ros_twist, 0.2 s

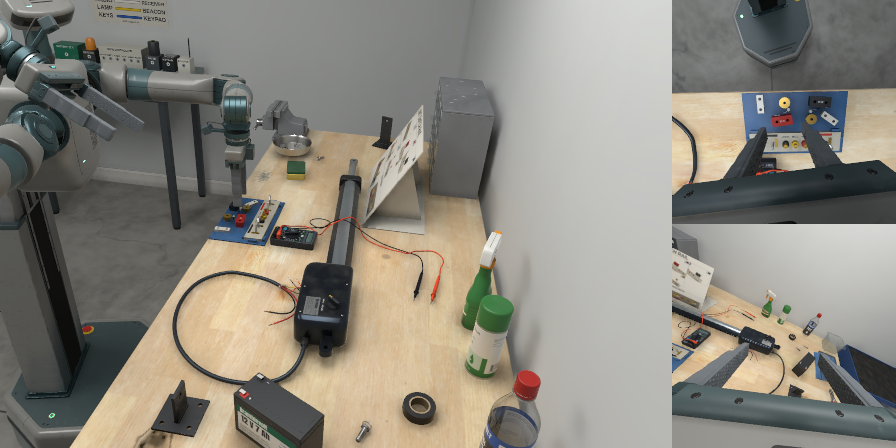R 360 -492 1360, 83 -24 -50, -12 -96 27, 128. L 540 -72 995, 0 0 -100, 13 99 0, 63. Base. Camera 620 -1434 1721, 13 85 -51, 99 -12 6

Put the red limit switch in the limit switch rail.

right_twist: {linear: {x: 0.000, y: 0.000, z: 0.000}, angular: {x: 0.00, y: 0.00, z: 0.00}}
right_gripper: {position: 0.128}
left_twist: {linear: {x: -0.001, y: -0.008, z: -0.102}, angular: {x: 0.04, y: 0.02, z: 0.00}}
left_gripper: {position: 0.063}
cmd_vel: {linear: {x: 0.000, y: 0.000}, angular: {z: 0.00}}
